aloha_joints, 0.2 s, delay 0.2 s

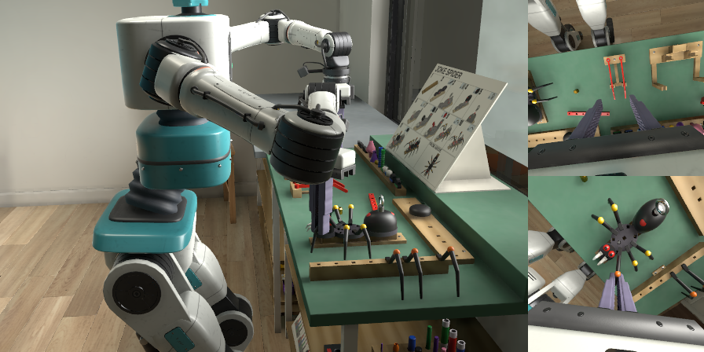R joints 68 50 -81 133 -106 94 37, 315 -176 67, 0 -1 -100, 69 -73 0, 6. L joints 101 47 -102 115 -85 84 -113, 410 192 137, 0 0 -100, -2 100 0, 64. Torso joints 325. Base. Camera 161 -1146 497, 4 95 -31, 100 -5 -2
[1.757, 0.828, -1.775, 2.000, -1.484, 1.461, -1.968, 0.50, 1.189, 0.879, -1.416, 2.315, -1.842, 1.637, 0.654, 0.05, 0.325, 0.000, 0.000, 0.000]

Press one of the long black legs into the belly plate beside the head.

[1.757, 0.828, -1.775, 2.000, -1.484, 1.461, -1.968, 0.50, 1.175, 0.891, -1.417, 2.315, -1.858, 1.618, 0.662, 0.00, 0.325, 0.000, 0.000, 0.000]
